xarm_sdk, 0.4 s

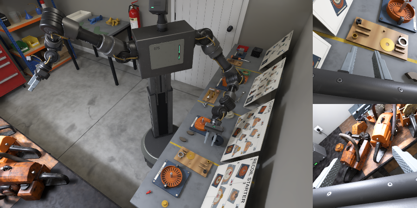R 105 -813 468, 42 -75 -51, -91 -33 -26, 110. L 550 132 90, 57 -53 -62, -68 -73 0, 34. Base. Camera 1098 -299 1100, -69 15 -71, 27 96 -6
right.set_servo_cartesian([104.5, -813.0, 468.0, -153.4, -55.0, -92.1])
right.set_gripper_position(850)
left.set_servo_cartesian([550.4, 131.6, 89.8, -180.0, -51.5, -43.0])
left.set_gripper_position(259)
base.move(0.0, 0.0, 0.0)

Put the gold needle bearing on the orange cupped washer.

right.set_servo_cartesian([104.7, -813.1, 467.9, -153.4, -55.0, -92.1])
left.set_servo_cartesian([622.9, 110.1, 70.6, -180.3, -51.3, -37.8])
base.move(0.3, 0.0, 0.0)
